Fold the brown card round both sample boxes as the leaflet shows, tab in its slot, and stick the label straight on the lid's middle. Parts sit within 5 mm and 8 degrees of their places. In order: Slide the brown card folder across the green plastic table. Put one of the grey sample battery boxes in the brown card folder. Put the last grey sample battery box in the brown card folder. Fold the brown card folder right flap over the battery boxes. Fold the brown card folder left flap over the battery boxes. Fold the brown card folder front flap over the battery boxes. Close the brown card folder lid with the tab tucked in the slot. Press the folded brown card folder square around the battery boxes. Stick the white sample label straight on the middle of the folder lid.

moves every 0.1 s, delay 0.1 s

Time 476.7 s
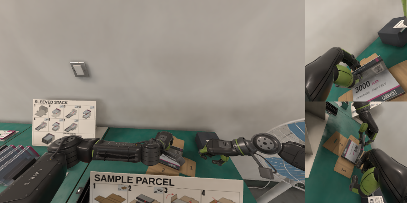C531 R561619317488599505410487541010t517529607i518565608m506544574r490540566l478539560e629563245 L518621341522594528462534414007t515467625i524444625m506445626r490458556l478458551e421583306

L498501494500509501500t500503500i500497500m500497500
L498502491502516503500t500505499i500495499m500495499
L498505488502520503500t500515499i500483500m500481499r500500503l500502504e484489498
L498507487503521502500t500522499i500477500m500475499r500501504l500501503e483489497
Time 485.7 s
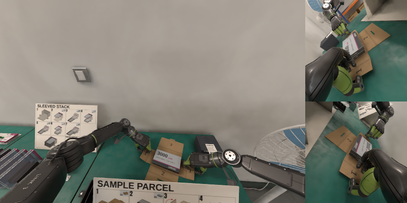C531 R548652322479598505407478529017t518522611i517565608m506544575r490540566l478539560e622580260 L484650350521598492409522536014t518475609i518435608m506457574r490460566l479461560e420588304

R493487502502500506500t498512494 L504491494497501494500t500494497
R505492501499499499500t499510495 L489498500500500501500t500496499
R503492507493500493500t500504498 L482508501502500504500
R491492514487501489500t501498501 L485517496502500506500t500501501
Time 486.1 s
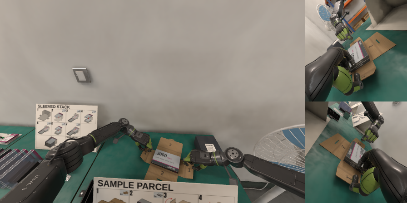C531 R546647324468594509410467528009t516531606i517565608m506544575r490540566l478539560e622579259 L487645349531594488413534535008t518470605i518435608m506457574r490460566l479461560e419588304

R480497521484501487500t501496502 L493520492502500507500t500503502
R476504522484501486500 L501515491503500506500
R479508517487500486500 L508508490502500501500
R484509511491499488500 L510501490501500496500
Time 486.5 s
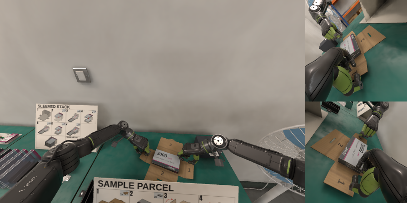C531 R543646330484598491406488533009t517530606i517565608m506544575r490540566l478539560e615577275 L482652347523597491410525536009t517470606i518435608m506457574r490460566l479461560e417589302

R491508504495499493500 L511494492500500490500
R496506500 L511490493500500486500e498508496
L507493495500500490500
Ri500501501 L502497498500500496500
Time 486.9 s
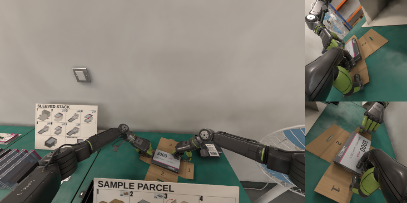C531 R538649334498598479406505533010t517529606i518564607m506544574r490540566l478539560e608577284 L487652344531595492413532537010t517471606i518435608m506457574r490460566l479461560e415592300

hold
hold
Ri499502502
L498499499
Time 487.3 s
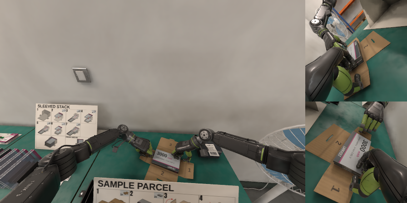C531 R538650334498598479406505533009t517529606i518564607m506544574r490540566l478539560e607577284 L489651344537592492415537537010t517471606i518435608m506457574r490460566l479461560e415593300

L494496501500500503500
L488493503500500507500
Ri499503503 L484494505500500510500
L482497507501499511500
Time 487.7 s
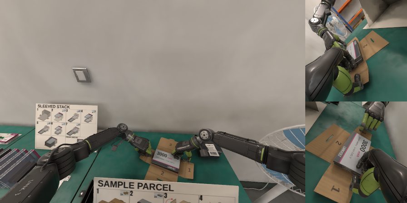C531 R538650334498598479406505533009t517529606i518564607m506544574r490540566l478539560e607577284 L486650344533594492413533537010t517471607i518435608m506457574r490460566l479461560e414591300

L485503506502500511500
L490508505502500510500
L496511503501500508500
Ri499504503 L500511501502500506500
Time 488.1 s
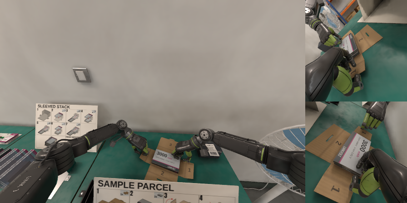C531 R538649334498598479406505533009t517529606i518564607m506544574r490540566l478539560e607577284 L479651347518598494409519537010t517471607i518435608m506457574r490460566l479461560e414587302

L501507499
hold
hold
Ri499504503
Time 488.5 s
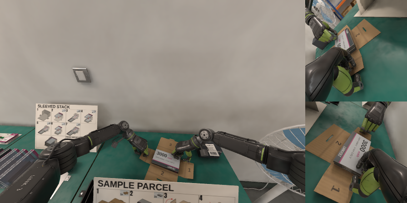C531 R537649334497598479406504533009t517529606i518564608m506544574r490540566l478539560e607577284 L479655348512599495408513537010t517471607i518435608m506457574r490460566l479461560e416587303

hold
Li499499500
Ri499505503
L500500499
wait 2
L503500498
L506500497
L506500496
L505499497500500499500
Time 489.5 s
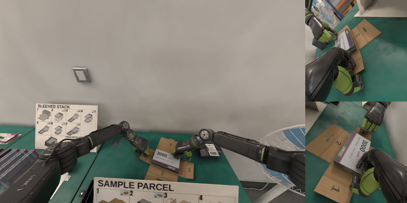C531 R538649334497598479406504533010t517529606i518565608m506544574r490540566l478539560e607577284 L480655347512599495408513537010t517471606i517435608m506457574r490460566l479461560e416587303

L504495498498500495500
L504490497496500490500
Ri498505502 L505487496496500487500t500499499i500501500e499505497
L506488496497500486500e499506497
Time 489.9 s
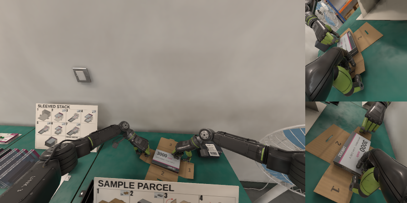C531 R538649334497598479406504533010t517529606i518565608m506544574r490540566l478539560e608577284 L482653346519598493409520536011t518472607i517434608m506457574r490460566l479461560e416588302

L507491495498500488500t500498499
L508494494500500491500
L509498495501500494500
L507502496502500497500
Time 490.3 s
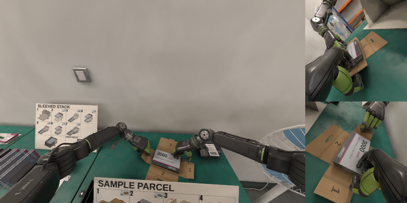C531 R538649334497598479406504533010t517529606i517566608m506544574r490540566l478539560e607577284 L485649345535593490414536536010t518471606i517435608m506457574r490460566l479461560e414591300

Ri499503503 L505502497t499499500
hold
hold
hold
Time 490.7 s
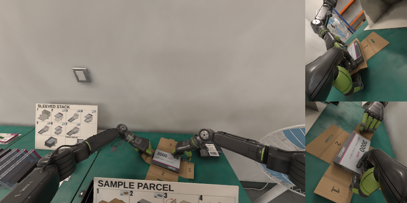C531 R538649334497598479406504533010t517529606i517566608m506544574r490540566l478539560e607577284 L487650344537592492415538536010t517471606i517435608m506457574r490460566l479461560e414592300

L508493493503499499500t499512501i499488500
L516487487506499498500t497515502i498487500
Ri499503502 L516485485508499498500t497515501
L512486488508499499500t497510499
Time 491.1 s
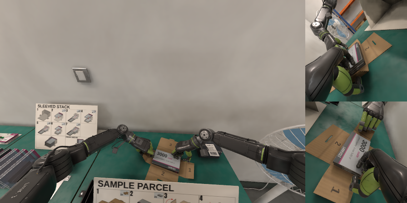C531 R538649334497598479406504533010t517529606i517566608m506544574r490540566l478539560e607577284 L491647342539592496415537537024t516481607i516426608m506457574r490460566l479461560e411592298

L511488491507499501500
L512489493506499502500t501502498e495489503
Ri499502502 L513491493504499504500t502500498e499488505
L514493493503499505500t503499498e504489507
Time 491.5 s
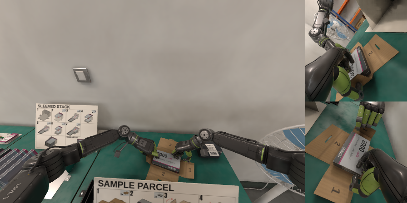C531 R538649335497598479406504533010t517529606i517566608m506544574r490540566l478539560e608577284 L496643338538592507414532540034t513489608i516422608m506457574r490460566l479461560e407589298

L515495493503499506500t502499497
L515497493502498507500t502498497
L516499494503498507500
L516502494504498508500t501500498
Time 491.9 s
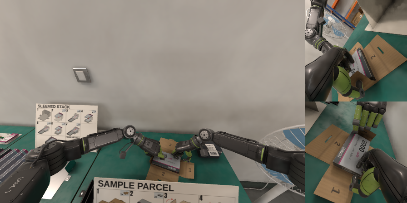C531 R538649334497598479406504533010t517529606i517565608m506544574r490540566l478539560e607577284 L502641336529595511411523539031t516486607i516422608m506457574r490460566l479461560e409584301

L513506495504498510500t500501498
R501502498 L509508496504497512500t500501498
R502496498503499502500 L505510498505497513500
R505490497506499505500 L504510498505497513500
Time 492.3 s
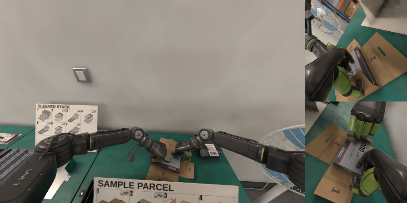C531 R538649334497598479406504533010t517529606i517565608m506544574r490540566l478539560e607577284 L507643334514598517407507537029t516484607i516422608m506457574r490460566l479461560e415579305

R517488491510499508500i499500500 L502509499504498510500
R529490483514499510500i500498498e531497460 L500507499503498507500t499503499e511491505
R532497479513499509500 L498504499502499504500e506494503
R528505480510499505500i500498499
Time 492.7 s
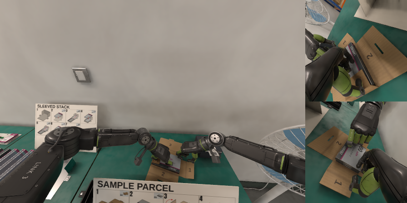C531 R542646332489599490405493531011t517529606i517567610m506544574r490540566l478539560e616576273 L508647334500598522406492534028t517483606i516422608m506457574r490460566l479461560e421573308

R518513486507499501500
R508519493504499498500
R501519498501499497500
R497516500499500496500 Li500499501
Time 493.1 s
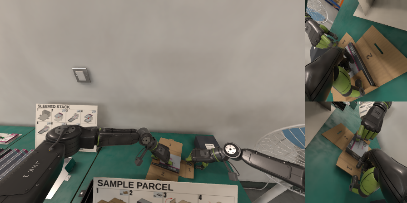C530 R552649326483598504406483528010t517529606i517565608m506544574r490540566l478539560e621577263 L508647335498597523406490533029t516484607i516423607m506457574r490460566l479461560e421572309

R495509502499500497500
R493502504500500499500
R494496503502500504500
R495491501503500509500 Li500499501
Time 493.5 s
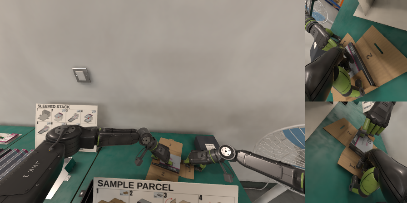C531 R551655327487599503405487527010t517529606i517565608m506544574r490540566l478539560e619579266 L508647334498597523406490533029t516484607i516423607m506457574r490460566l479461560e422572309

R495488501502501512500
R494488503501501513500 Lt501503499
R493491504500501512500 Li500498502
R491494505499501510500t500502500
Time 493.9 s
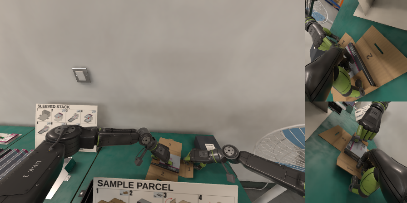C531 R549651328472596506408471528011t517528606i517565608m506544574r490540566l478539560e620582263 L507647335498597523406490533029t516484607i516423607m506457574r490460566l479461560e421572309

R490499504498501506500 Li499497501
R491503503497501502500 Li499496501
R494502501 Lt500501498
R498500500499500500500
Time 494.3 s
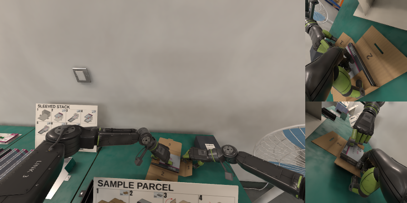C531 R546650330463593504412463530010t517529606i517565608m506544574r490540566l478539560e618586264 L508647334498597523406490533030t516485607i516423607m506457574r490460566l479461560e422572309

hold
hold
hold
R488493506496500502500t500495500i500506499 Li499496502
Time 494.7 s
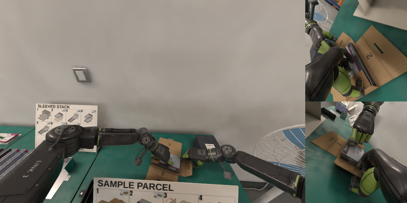C531 R545651330462593503412463531010t517529606i517565608m506544574r490540566l478539560e618586264 L508647334498597523406490533029t516484607i516423607m506457574r490460566l479461560e422572309

R479486513492499503500t498483505i497517505e488499522
R477477516490499503500t498475514i497525516e487493526
R481472514490501501500t497464514i498532515
R481474512491501499500t495465504 L499502499t499502499
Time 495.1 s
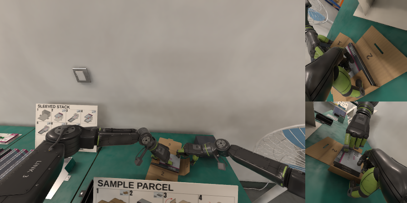C531 R539648333460591495413463533027t517518610i516576612m506544575r490540566l478539560e614585272 L507647335498597523406490533029t516484607i516422607m506457574r490460566l479461560e421572309

R478480511493500498500t498478498
R476486510495500496500t503492498i501503500
R476491508497499495500t502501501 Lt500502499
R478495506498498494500t503506503
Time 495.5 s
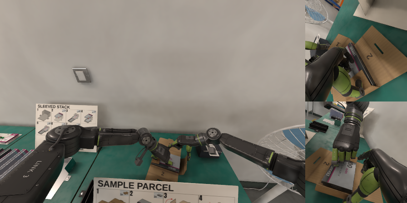C531 R530638339462591484412470538080t514479619i515604624m506544575r490540566l478539560e609581280 L508647334498597523406490533030t516484607i516422607m506457574r490460566l479461560e422573309

R480498504498498493500t503508503
R480501504498498493500t503509503i500502499e483490520 Li499498502
R480504503498498492500t502509502
R487506502498498492500t501509502
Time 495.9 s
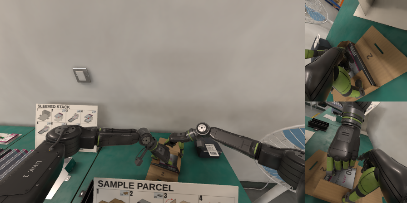C531 R522637341472594479409480536073t517485622i515603625m506544575r490540566l478539560e603578288 L508647334498597523406490533030t516484607i516422607m506457574r490460566l479461560e422573309

R494508500498498493500t500509503
R498509498498498494500t500507502
R499509498498498494500t499505501
R499509498498498494500t499501500 L499501498501499504500
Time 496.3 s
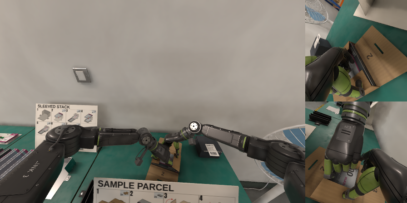C531 R519640342482595476406491534065t518492624i515601625m506544575r490540566l478539560e597576293 L508647334498597523406490533030t516484607i516423608m506457574r490460566l479461560e422572309

R499508498499498494500t499499499 L499500498503498507500i499496502
R498506499t499497499 Lt501501499
R496503500500499498500
R494502501t499499499i500505498 Lt500500499
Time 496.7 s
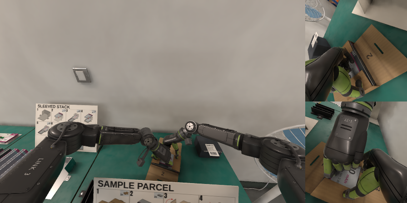C531 R519644341491596473405500531064t518493623i515601625m506544575r490540566l478539560e594575296 L508647334492596526406484531030t516484607i516422608m506457574r490460566l479461560e424570310

R494502501i500506498 Lt500499500i500497501
R496503500499500500500i500507498
R499504499499500499500i500506497
R500504498 L499502499
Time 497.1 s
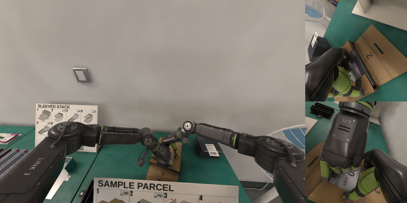C531 R517645342492596472405501531069t518491622i516606624m506544575r490540566l478539560e592575297 L508647334492596526406484531029t516484607i516422608m506457574r490460566l479461560e424570310

Ri499501499
Ri499500501
Ri499498501
Rt498501500 Li500498501
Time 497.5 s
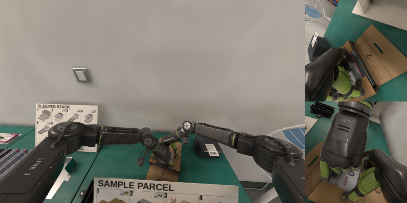C531 R517645342494596472405502530071t518491622i516610622m506544575r490540566l478539560e591575298 L508647334492596526406484531029t516483607i516422608m506457574r490460566l479461560e424570310

Ri499496501
Ri499496502
Rt497501501i499495502
Ri499495502
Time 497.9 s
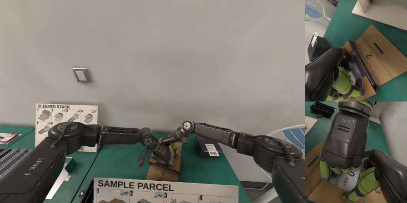C531 R517645342493596472405502530071t518490622i515609622m506544575r490540566l478539560e591575298 L508647334492596526406484531029t516483607i516422607m506457574r490460566l479461560e424570310

Ri500495501
Rt497502500i500494501
Rt496502500i500494502 Li500499501
Ri500492503
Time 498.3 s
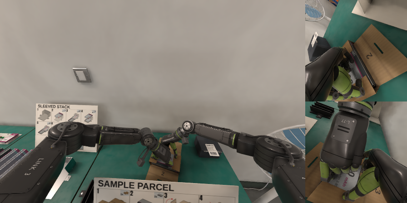C531 R517645342493596472405502531070t518490623i515608623m506544575r490540566l478539560e592575298 L508647334492596526406484531029t516483607i516422607m506457574r490460566l479461560e424570310

Ri500490503
Ri500489503
Rt496502500i500489503 Li500499502
Ri500489503
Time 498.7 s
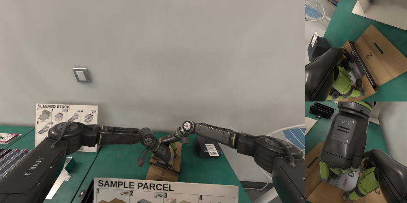C531 R517645342492596473405501531068t516490622i515605624m506544575r490540566l478539560e592575298 L508647334492596526406484531029t516483607i516422607m506457574r490460566l479461560e424570310

Rt497502500i500488503
Ri500488503
hold
hold
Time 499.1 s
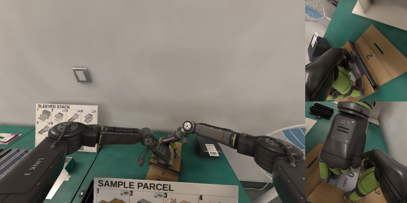C531 R517644343492596473405500531066t515491622i515602625m506544575r490540566l478539560e592576298 L508647334492596526406484531029t516483607i516422608m506457574r490460566l479461560e424570310

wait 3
Rt500501500
Li500498501
hold
hold
Ri499490502
Rt501500500
hold
hold
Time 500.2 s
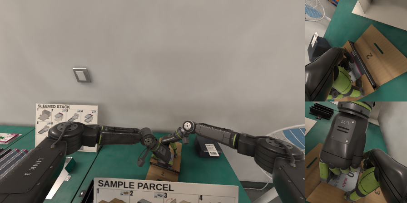C531 R517644343491596473405500531065t514492622i515601625m506544575r490540566l478539560e592576297 L508647334492596526406484531029t516483607i516422608m506457574r490460566l479461560e424570310

hold
Li500499501
hold
Rt501500501
hold
Rt502500500
hold
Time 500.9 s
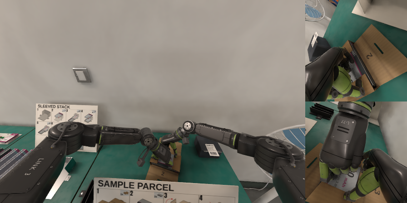C531 R517644343491596473405500531066t515491623i515601625m506544575r490540566l478539560e592576297 L508647334492596526406484531029t516483607i516422607m506457574r490460566l479461560e424570310

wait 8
Rt501500500
hold
hold
Ri500491502
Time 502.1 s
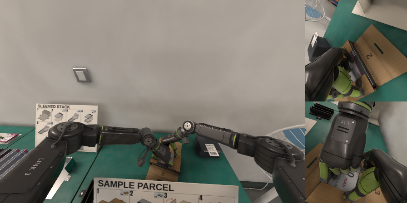C531 R517644343491596473405500531066t517491622i515601625m506544575r490540566l478539560e592576297 L508647334492596526406484531029t516483607i516422607m506457574r490460566l479461560e424570310

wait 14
Rt500501501
hold
hold
Rt499500500
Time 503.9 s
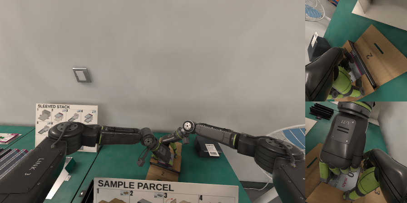C531 R517644343491596473405500531065t517492623i515601625m506544575r490540566l478539560e592576297 L508647334492596526406484531029t516483607i516422607m506457574r490460566l479461560e424570310

hold
Rt499501500
Rt499500500
L498501499499501500500
R502507497499499497500 L494496496493501495500
R501508497t500501500 L488491493486501488500
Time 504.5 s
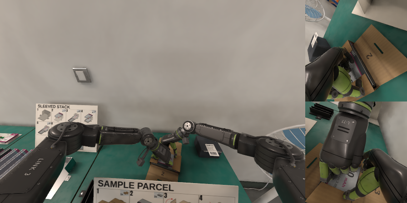C531 R517644343491596473405500531066t517491623i515601625m506544575r490540566l478539560e592576297 L507647334493597524406485532029t516483607i516422608m506457574r490460566l479461560e424570310

Ri499491502 L480491485484503487500i500501500
L474497476486506492500i500501499
L472505469490508497500
L472511466492508500500e478506488
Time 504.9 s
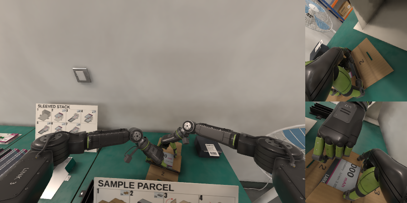C531 R517644343491596473405500530065t517492623i515601625m506544575r490540566l478539560e592576297 L499645326508600503408506538029t516483607i516422608m506457574r490460566l479461560e413577305

L477515469495508501500
Ri499492501 L483518476497507502500
L490518485498505502500
L496516492
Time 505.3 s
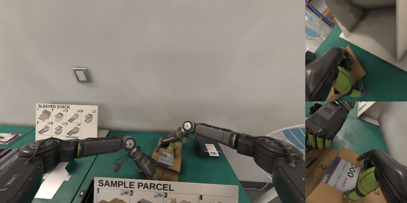C530 R517644343491596474405500530065t517492623i515601625m506544575r490540566l478539560e592576298 L491651315506600497412507547029t516483607i516422608m506457574r490460566l479461560e405580301

L502510496
Ri499491502 L507503496
L509502495t499501500
Ri499490502 L508502496
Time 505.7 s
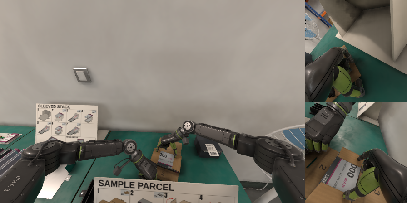C530 R517644343491596474405500530065t517492623i515601625m506544575r490540566l478539560e592576298 L492655312505600496413506549029t516483607i516422608m506457574r490460566l479461560e406583300

L505501497499500499500
L504499498498500497500
L503494499497499495500
L502488500496498493500
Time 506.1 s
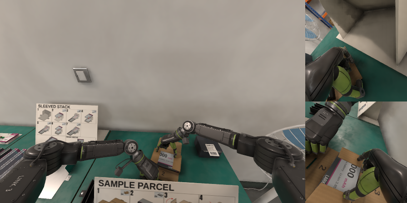C530 R517644343491596474405499530064t517492623i515600625m506544575r490540566l478539560e592576298 L493654311507600495413509548030t516485607i516422608m506457574r490460566l479461560e407583301

Rt501500500 L501480504495497491500e491500495
L502474507495496491500
L504471513496496492500t499499499
Ri500491502 L505472517497496494500
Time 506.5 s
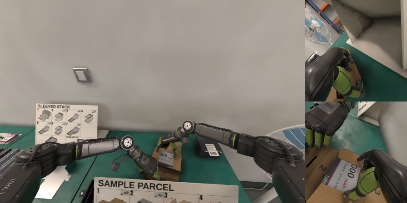C531 R517644343491596474405499530064t517492623i515600625m506544575r490540566l478539560e592576298 L494646313520597489413523543030t516485607i516422608m506457574r490460566l479461560e404584298

L506476520498496496500t499498499
L507480522
L508484523500499499500
L509489522e516494511
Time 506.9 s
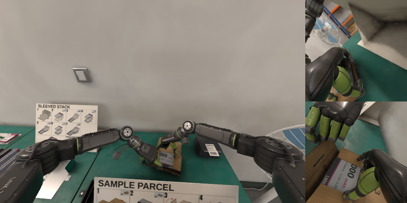C531 R517644343491596474405499530064t518492623i515600625m506544575r490540566l478539560e592576298 L496637321525596487412528538029t516484607i516422608m506457574r490460566l479461560e405582299

L506494514t499499500
hold
L501498500t498499499
Lt498499499
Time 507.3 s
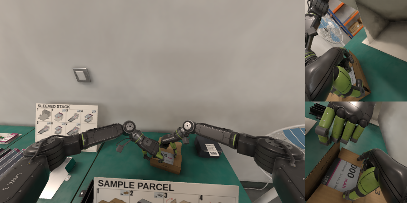C531 R517644343491596474405499530064t518492623i516600625m506544575r490540566l478539560e592576297 L499634327526596487412529538029t517484607i516422608m506457574r490460566l479461560e409581302

hold
hold
hold
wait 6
Lt499500499
